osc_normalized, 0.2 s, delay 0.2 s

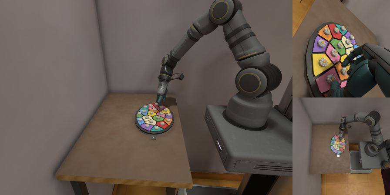R 377 -166 896, 1 -3 -100, 39 92 -3, 20, tips 14 16 91, 14 61 92, 6 36 59. Base. Camera 383 513 1289, 9 -88 -47, -99 -10 -1

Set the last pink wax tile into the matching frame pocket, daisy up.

[-0.101, 0.085, 0.192, 0.020, -0.004, -0.211, -0.43, 0.007, -0.062, 0.016, 0.004, 0.061, 0.016, 0.000, 0.000, 0.006, 0.000, 0.000, 0.000]
